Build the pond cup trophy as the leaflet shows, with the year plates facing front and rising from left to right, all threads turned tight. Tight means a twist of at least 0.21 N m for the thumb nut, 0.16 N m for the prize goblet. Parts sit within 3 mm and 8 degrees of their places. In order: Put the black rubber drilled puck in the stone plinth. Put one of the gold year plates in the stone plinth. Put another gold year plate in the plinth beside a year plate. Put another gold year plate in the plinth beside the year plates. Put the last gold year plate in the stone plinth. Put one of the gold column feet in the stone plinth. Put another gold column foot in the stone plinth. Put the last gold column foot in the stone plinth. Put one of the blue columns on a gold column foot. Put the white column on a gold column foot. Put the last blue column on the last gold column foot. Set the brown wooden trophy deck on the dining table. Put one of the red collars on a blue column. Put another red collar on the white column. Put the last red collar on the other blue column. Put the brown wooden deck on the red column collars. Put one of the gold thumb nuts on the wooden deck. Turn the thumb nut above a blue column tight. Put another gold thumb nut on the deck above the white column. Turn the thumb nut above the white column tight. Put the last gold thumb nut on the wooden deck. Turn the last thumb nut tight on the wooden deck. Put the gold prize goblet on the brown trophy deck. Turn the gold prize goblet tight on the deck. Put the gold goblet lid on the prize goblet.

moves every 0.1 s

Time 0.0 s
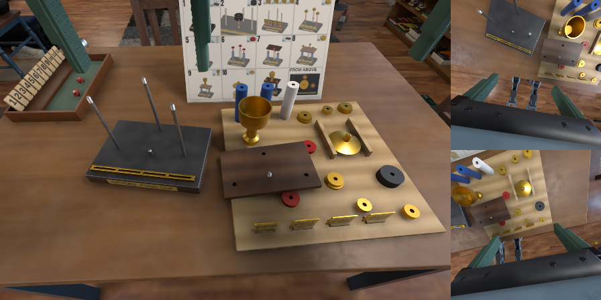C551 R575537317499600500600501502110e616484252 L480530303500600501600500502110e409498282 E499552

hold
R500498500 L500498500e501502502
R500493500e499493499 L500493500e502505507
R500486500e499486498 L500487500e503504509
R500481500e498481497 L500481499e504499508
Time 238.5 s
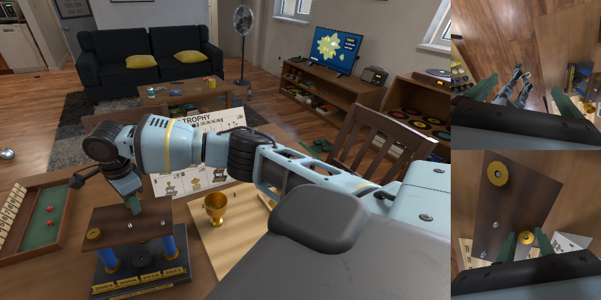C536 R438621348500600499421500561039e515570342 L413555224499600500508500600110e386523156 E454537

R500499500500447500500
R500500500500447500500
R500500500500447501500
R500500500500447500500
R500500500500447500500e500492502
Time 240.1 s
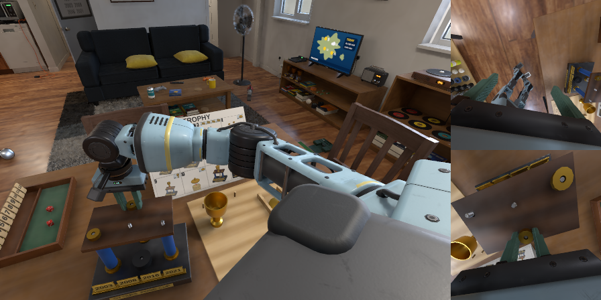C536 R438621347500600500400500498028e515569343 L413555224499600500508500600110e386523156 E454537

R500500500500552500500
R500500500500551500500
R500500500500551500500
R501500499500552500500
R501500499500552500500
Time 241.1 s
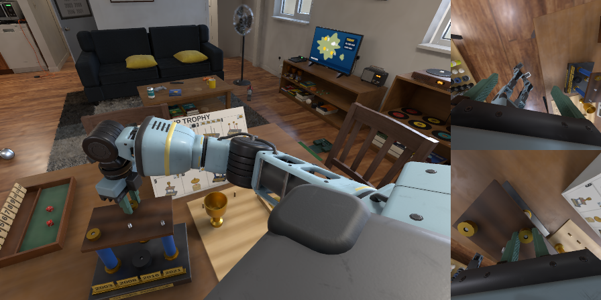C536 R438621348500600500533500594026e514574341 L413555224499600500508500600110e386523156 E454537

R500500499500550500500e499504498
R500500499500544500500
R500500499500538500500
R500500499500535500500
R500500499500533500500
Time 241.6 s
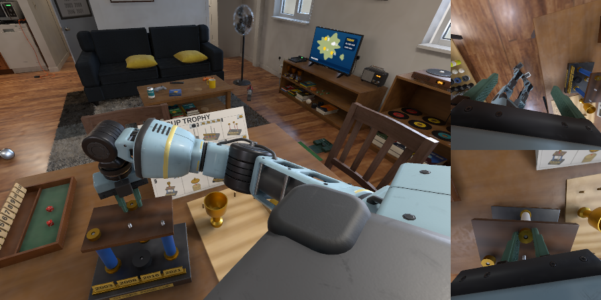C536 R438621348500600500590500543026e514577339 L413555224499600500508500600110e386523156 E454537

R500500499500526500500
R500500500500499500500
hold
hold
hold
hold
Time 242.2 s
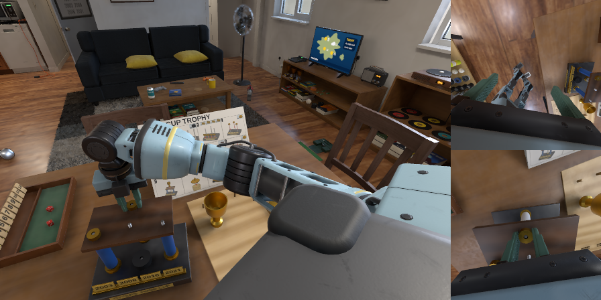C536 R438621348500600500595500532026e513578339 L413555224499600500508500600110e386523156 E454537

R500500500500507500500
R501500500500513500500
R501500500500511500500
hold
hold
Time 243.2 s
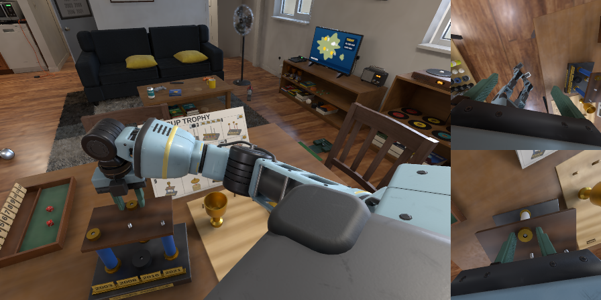C536 R438619348500600500598500520041e513578339 L413555224499600500508500600110e386523156 E454537

R500491500
R500494500
R500498500
hold
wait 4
R500501501
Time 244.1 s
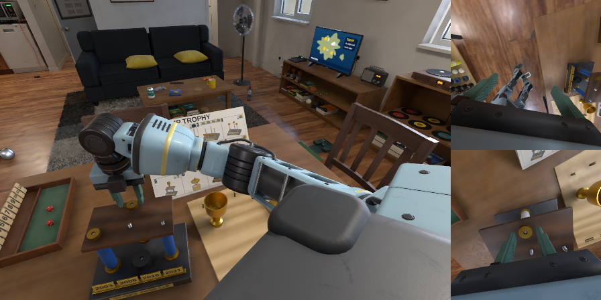C536 R438617348500600500598500520041e513577339 L413555224499600500508500600110e386523156 E454537

hold
hold
hold
Re502494503
Re504487507
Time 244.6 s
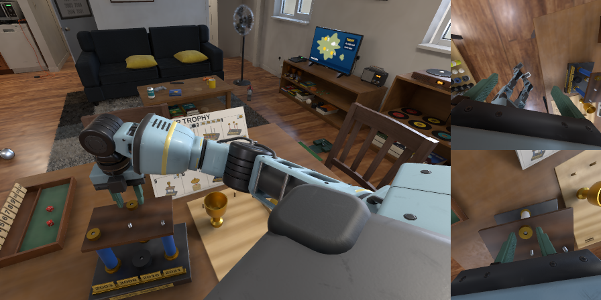C536 R438617348500600500598500520041e513576340 L413555224499600500508500600110e386523156 E454537

R500499500e504483508
Re504482508
Re504481507
Re503481506
Re502480506
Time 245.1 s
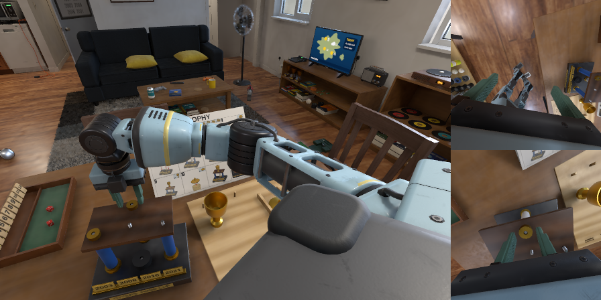C536 R438617348500600500598500520041e515566344 L413555224499600500508500600110e386523156 E454537

Re502482505
hold
hold
hold
hold
R507493500500496500500
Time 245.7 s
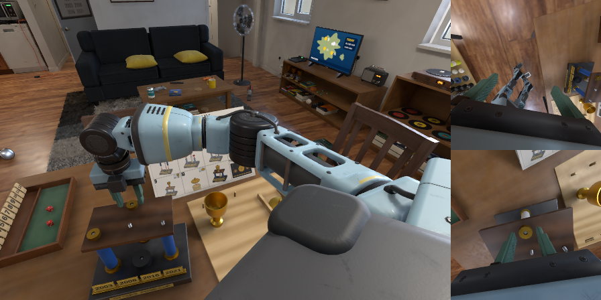C536 R438617348500600500598500520041e515562345 L413555224499600500508500600110e386523156 E454537

R516487500499491500500
R534489500499481500500
R551497499500471500508e550496516
R561504499500465500500e560497515
R564507498499463500500
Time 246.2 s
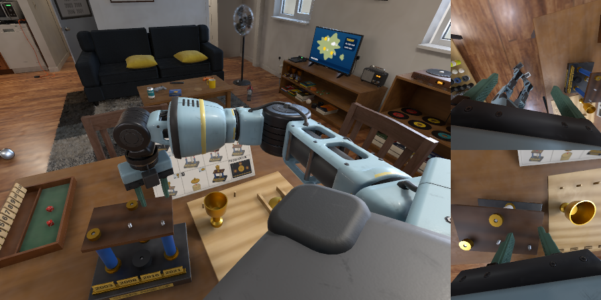C536 R458614348499600500582501557049e536560352 L413555224499600500508500600110e386523156 E454537

R565511498499463499500
R565510499500463499500
R565510499500462500500
R565510498499462500500
R564510498499463499500
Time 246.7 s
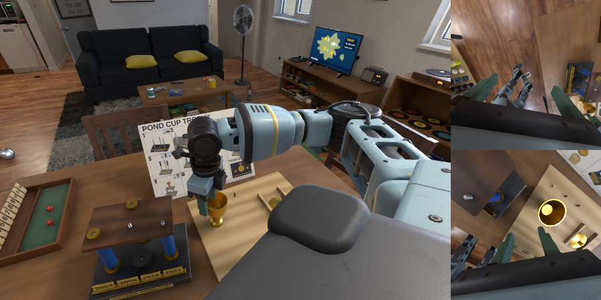C536 R493619347499600499526501597049e571559350 L413555224499600500508500600110e386523156 E454537

R564510498500463499500
R564510499500463500500
R564510499500463500500
R564509499500463499500
R564509498499462499500
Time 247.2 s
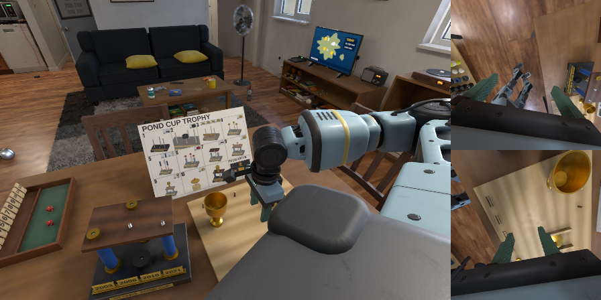C536 R527624346500600500459500591049e602551335 L413555224499600500508500600110e386523156 E454537

R564509498499462500500e545478457
R564510499500463500500
R562514499500465500500
R561519499500468500500
R556528499500474500500e515485473
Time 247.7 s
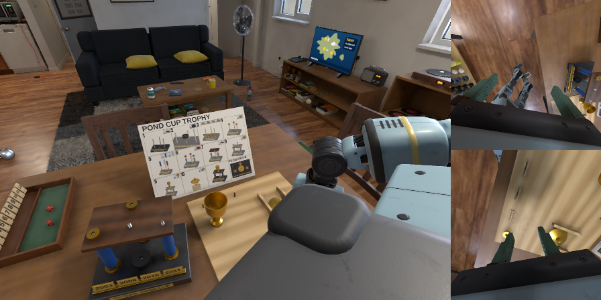C536 R561631345499600499412500547049e621539313 L413555224499600500508500600110e386523156 E454537

R551536499500481500500e508494484
R542543499500489500500
R534544500
R523536500501499499500
R515524500
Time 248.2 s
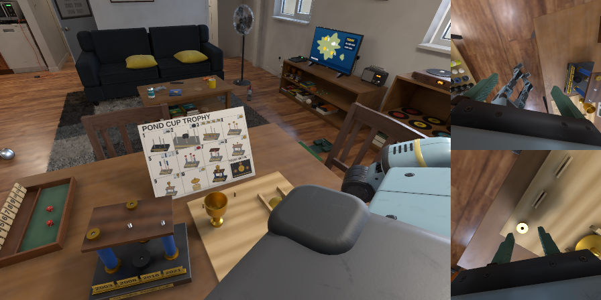C536 R582652344500600499405500530049e621538312 L413555224499600500508500600110e386523156 E454537

R507511500
R502503500500500500500
R500500500
hold
R500501500
R499508500
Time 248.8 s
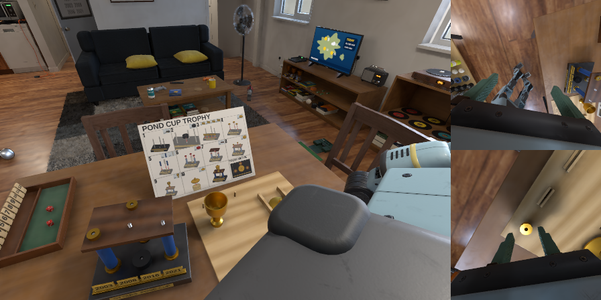C536 R584655344500600500404500530049e621539314 L413555224499600500508500600110e386523156 E454537

R499515499
R500518499
R500516500
R501510500
hold
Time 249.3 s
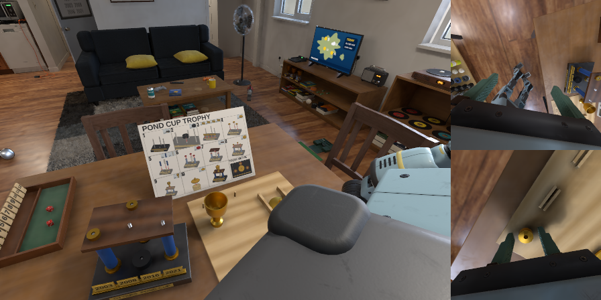C536 R584663344500600499404500530049e618543319 L413555224499600500508500600110e386523156 E454537

R500500500
R500500500500500500460
R500500500500500500460
R500500500500500500460
R500500500500500500472
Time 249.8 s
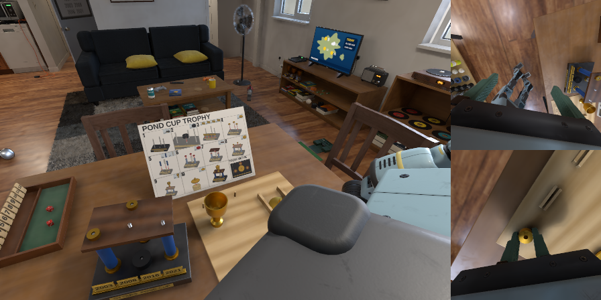C536 R584663344500600499404500530026e618543319 L413555224499600500508500600110e386523156 E454537

hold
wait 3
R499488500e506496491
R496476500500499500500e510491484
R480468498500492500500e508491487
R461465497500483500500e502495496
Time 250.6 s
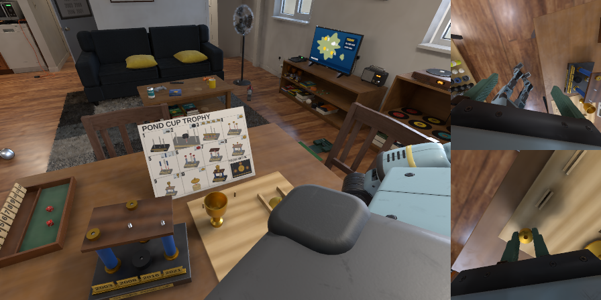C536 R580654344500600500403500525026e620540314 L413555224499600500508500600110e386523156 E454537

R447467497500477500500e496501507
R440472495499475500500e489511517
R437473495499474500500
R438475495500473500500
R438475495500473501500
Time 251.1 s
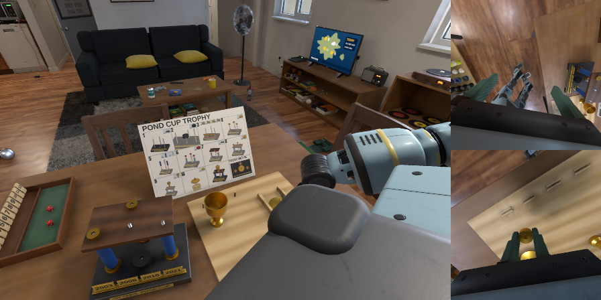C536 R549638342500600500402500479026e614545323 L413555224499600500508500600110e386523156 E454537

R438475495500474501500
R437474495500474500500
R437474495500474500500
R437474495499473500500
R438474496500473500500e444509531
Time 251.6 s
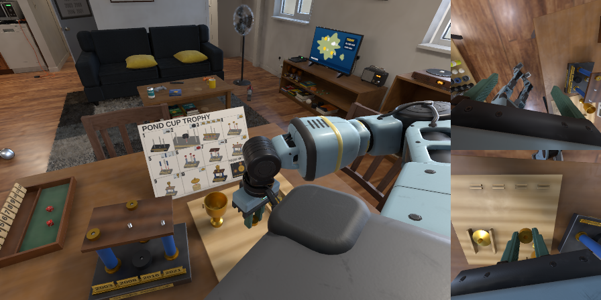C536 R516624339500600499425499434026e592555342 L413555224499600500508500600110e386523156 E454537

R438474495500474500500
R438475495500474500500
R437479495500473500500
R436484495500473501500
R437494495500473501500
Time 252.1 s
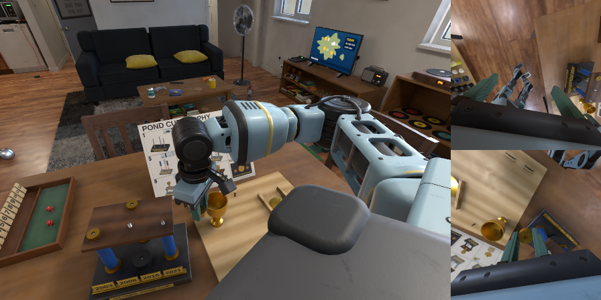C536 R482612336500600499466499406026e558557353 L413555224499600500508500600110e386523156 E454537

R441503495500475501500
R455508496500481501500
R472509498500487501500
R487507500
hold
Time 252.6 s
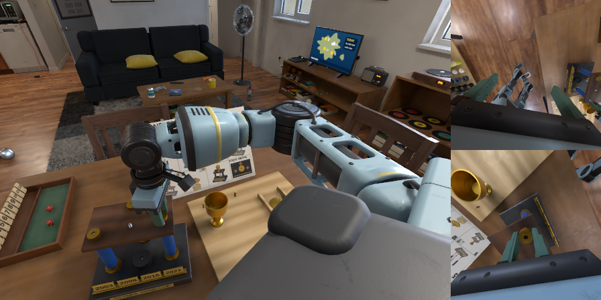C536 R461615334500600499496499400026e537559352 L413555224499600500508500600110e386523156 E454537

R500500500501500500500
R501500500e500496500
R500500500500500500500
hold
hold
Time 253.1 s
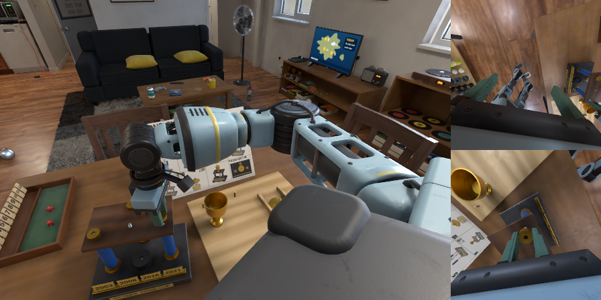C536 R461616335500600499496499400026e537559352 L413555224499600500508500600110e386523156 E454537

R500502500
R500504500
R500507500
R500508500
R500506500
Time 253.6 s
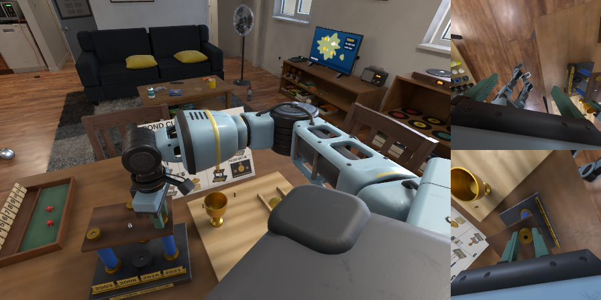C536 R461618335500600499496499400026e537560352 L413555224499600500508500600110e386523156 E454537

hold
hold
hold
R500502500
R500503500500504500500
R500502500500522500500
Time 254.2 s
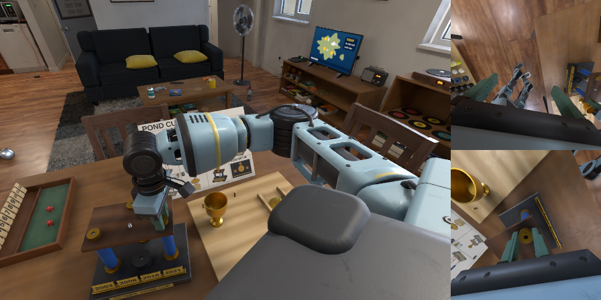C536 R461620335500600499494499400026e537561352 L413555224499600500508500600110e386523156 E454537

R500500500500543500500
R500500500500553500500
R500500500500554500500e500501500
R500500500500554500500
R500500500500555500500
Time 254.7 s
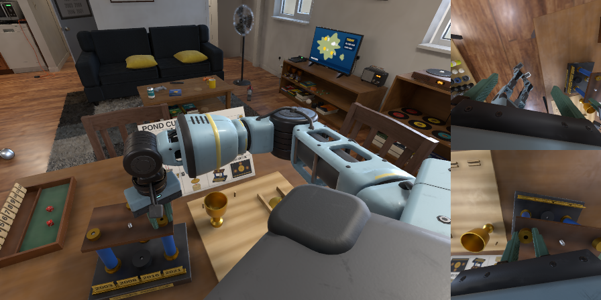C536 R461620335500600499412499452026e537562351 L413555224499600500508500600110e386523156 E454537

R500500500500555500500
R500500500500554500500
R500500500500554500500e500502499
R500500500500555500500
R500500500500555500500
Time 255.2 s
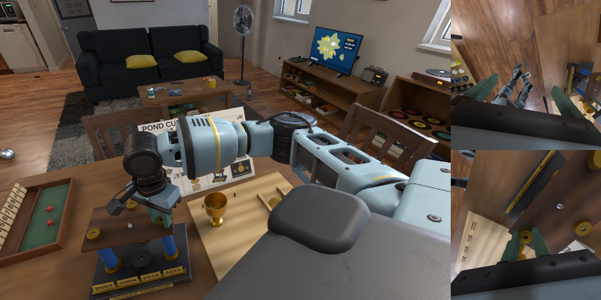C536 R461620335500600499413500549026e537565351 L413556224499600500508500600110e386523156 E454537

R500500500500554500500
R500500500500554500500e500504500
R500500500500555499500
R500500500500555499500
R500500500500555500500
